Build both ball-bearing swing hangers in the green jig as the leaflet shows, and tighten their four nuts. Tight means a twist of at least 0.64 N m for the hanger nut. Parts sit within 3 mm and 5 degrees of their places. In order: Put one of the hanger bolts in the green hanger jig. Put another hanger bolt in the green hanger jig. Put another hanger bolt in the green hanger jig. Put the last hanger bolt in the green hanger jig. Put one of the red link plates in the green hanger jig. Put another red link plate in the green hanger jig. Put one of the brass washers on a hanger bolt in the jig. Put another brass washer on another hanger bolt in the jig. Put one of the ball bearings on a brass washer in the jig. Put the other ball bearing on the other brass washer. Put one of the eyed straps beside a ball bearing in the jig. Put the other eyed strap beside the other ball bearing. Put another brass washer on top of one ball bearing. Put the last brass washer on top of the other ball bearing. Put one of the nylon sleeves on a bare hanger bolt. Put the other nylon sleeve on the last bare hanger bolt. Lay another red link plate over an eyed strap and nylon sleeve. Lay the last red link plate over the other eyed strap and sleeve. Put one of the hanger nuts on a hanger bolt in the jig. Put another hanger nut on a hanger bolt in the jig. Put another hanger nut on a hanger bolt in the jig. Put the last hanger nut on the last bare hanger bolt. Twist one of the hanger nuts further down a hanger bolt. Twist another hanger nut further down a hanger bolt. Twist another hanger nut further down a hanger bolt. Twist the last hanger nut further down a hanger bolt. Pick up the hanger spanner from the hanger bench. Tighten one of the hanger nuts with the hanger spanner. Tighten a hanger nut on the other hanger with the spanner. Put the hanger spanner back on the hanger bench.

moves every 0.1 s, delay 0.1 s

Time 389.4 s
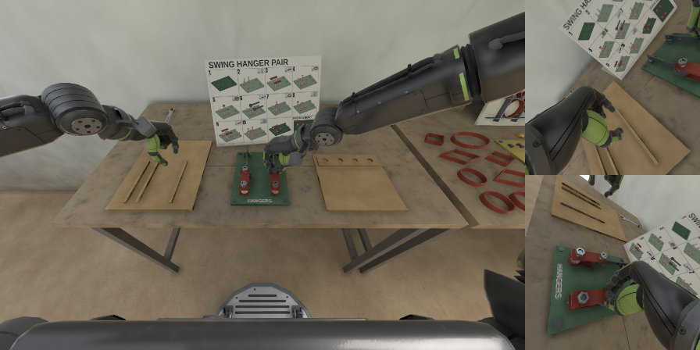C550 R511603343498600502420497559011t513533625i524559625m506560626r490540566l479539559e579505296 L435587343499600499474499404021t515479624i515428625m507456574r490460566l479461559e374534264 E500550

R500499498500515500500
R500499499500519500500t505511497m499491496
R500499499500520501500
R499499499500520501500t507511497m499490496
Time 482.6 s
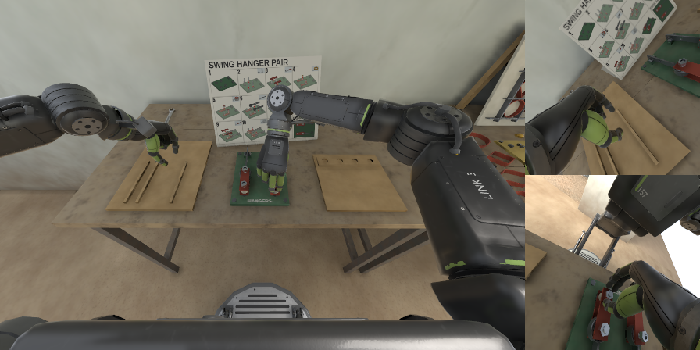C550 R511603329498600496479495402015t515532624i524561625m506562626r490541566l478539559e573547313 L435587342499600499474499404021t515479624i515428625m507456574r490460566l479461559e374533264 E500550

Rt500504499i500498499m500498499r500500499
R501499499500503500500t500506498i500498499m500497498r500500497l501500497
R501499499501520500500t500503499i500500499m500498499
R502499498501537501500i500499500m500497499r500500497e537500489
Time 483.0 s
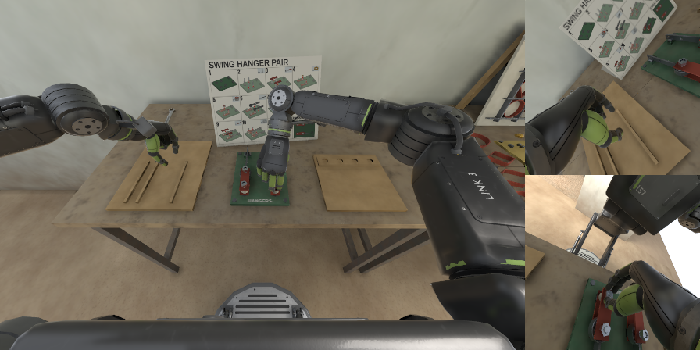C550 R511603329498600497460496409011t515534624i524560624m506561625r490540563l479539557e577548312 L435587342500600499474499404021t515479624i515428625m507456574r490460566l479461559e375533264 E500550

R502499497500545501500r500500497l500501498
R502499497500546500500t501503499e542495482
R501500498500547500500t502505499l500501498
R501500498500546501500r499501498l500501498e534487480
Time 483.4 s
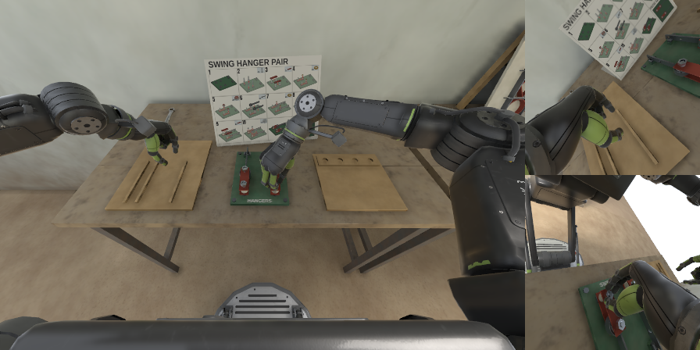C550 R511602328497600499410497456010t515535624i524559625m506561625r490541561l479540555e594545305 L435587342499600499474499404021t515479624i515428625m507456574r490460566l479461559e374533264 E500550

R501500498500545501500t501505499i500499500m500497499
R500500498501544501500r500501498l500501498
R500500498500537501500m500496499r500501498e511472486
R500500498500529501500i499499500m500495499e499465491
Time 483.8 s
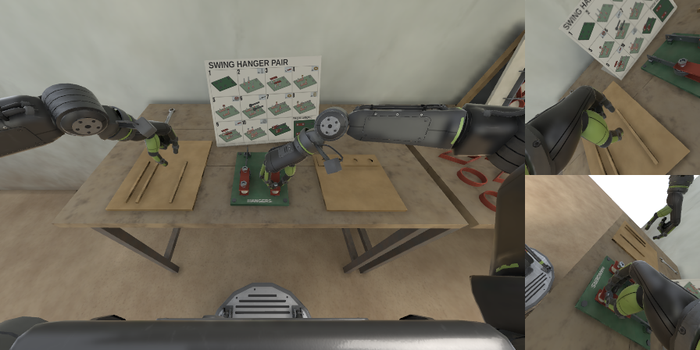C550 R511602328496600501400496509009t515536623i524558625m507561625r490542559l478541553e603535298 L435587343499600499474499404021t515479624i515428625m507456574r490460566l479461559e374533264 E500550

R500501498500525500500
R500501498500525499500t502504499
R501501498500524499500e491479498
R501501498500522500500t503503500m499497499
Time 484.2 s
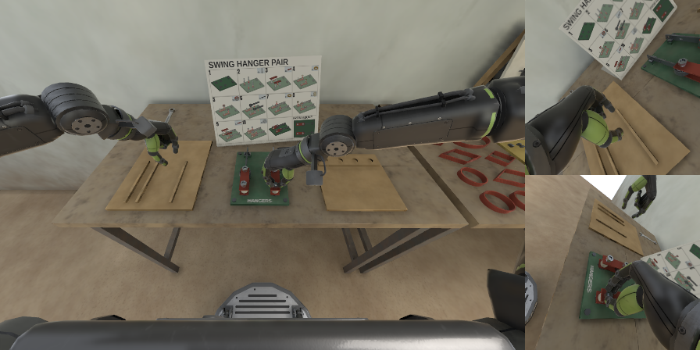C550 R511602328497600502410497544008t515536623i523558625m507561626r490542558l478541553e600522295 L435587343499600499474499404021t515479624i515428625m507456574r490460566l479461559e374533265 E500550

R501502499500523500500t502501500m499498499r500500501l500499501
R501502499500524499500t500499500i501501500r500499502l501499502
R500501499500532499500r500499503l501499503
R500501500500540500500t499498500i501502500m500499499r500499503
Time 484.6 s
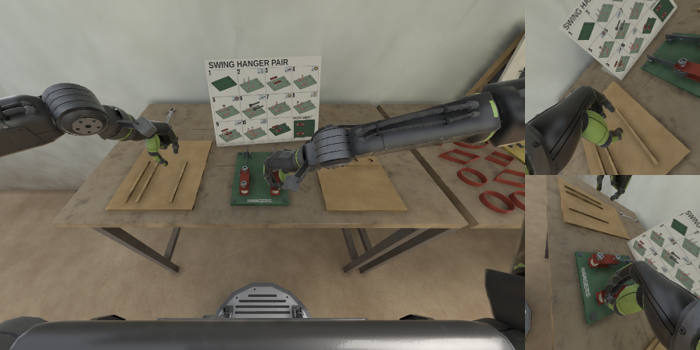C550 R510602327499600502434498575009t516536623i523558625m506561625r490541560l479540554e598525298 L435587343499600499474499404021t515479624i515428625m507456574r490460566l479461559e374533265 E500550

R500501500501545500500t500501500i500501500m500497499l500500502e469504520
R500500499501547499500t500505499i499498500m500496499l500500501
R500499499500548499500t501506499r500501498l500500498e451497520
R500500500500547499500
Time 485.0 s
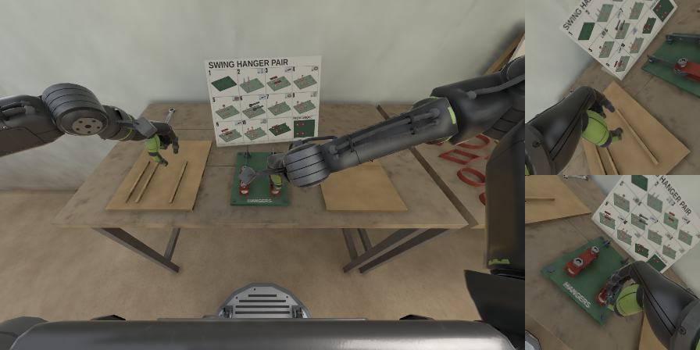C550 R510602328500600502505498600008t515536624i523558625m506561625r490541561l479540555e583525306 L435587343499600499474499404021t515479624i515428625m507456574r490460566l479461559e374533264 E500550

R500500500500547499500r500500497e452503515
R501501500500547499500t501502500r500500498l500501499
R501501500499547499500t500499500i500501500m500497499r499500500e459508509
R501501499499544499500m500498499r500500501l500500501
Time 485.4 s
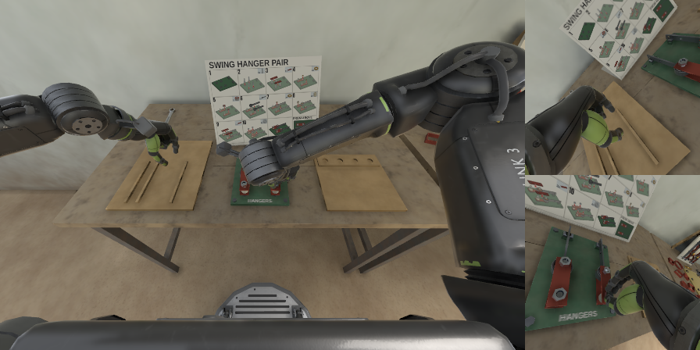C550 R510602328502600501568498573007t515536624i523557625m506560625r490541559l478541553e565527311 L435587343499600499474499404021t515479624i515428625m507456574r490460566l479461559e374533265 E500550

R501501499500529499500t500499500i501502500m500499500r500500502l501499502
R500501499499511499500t501500500r500500503l501499502
Rl501499502
Rt502501500
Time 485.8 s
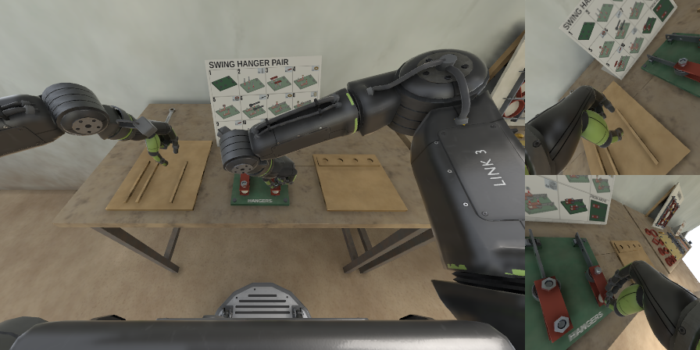C550 R510602328503600500580497560009t514535624i524559625m506561625r490541562l479539556e560529312 L435587343499600499474499404021t515479624i515428625m507456574r490460566l479461559e374533265 E500550

Rl500500501
Rt501500500m500499500l500500499
Rt500499500i500501500m500501500r500500499
Rt499497500i500503500m500503500
Rt500495500i500505500m500505500
Rt500496500
